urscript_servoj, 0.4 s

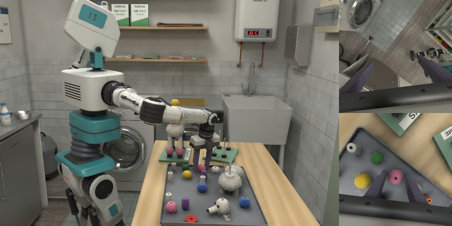R joints 90 107 -104 106 -84 74 -76, 284 -522 26, 5 16 -99, 96 -29 0, 51. L joints 154 -6 113 74 27 99 120, 350 476 437, 0 0 -100, 0 -100 0, 128. Torso joints 391. Base. Camera -689 -1346 621, 66 71 -25, 73 -68 1
servoj([1.5748, 1.8627, -1.8147, 1.8534, -1.4692, 1.2957, -1.3248]) # right
rq_move(154) # right
servoj([2.6802, -0.1051, 1.9672, 1.2946, 0.4699, 1.7313, 2.0955]) # left
rq_move(0) # left
set_torso([0.391])
set_base([0.000, 0.000, 0.0000])

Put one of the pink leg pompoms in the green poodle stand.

servoj([1.5747, 1.8648, -1.8151, 1.8517, -1.4638, 1.2928, -1.3249]) # right
rq_move(203) # right
set_base([0.000, 0.000, 0.0001])
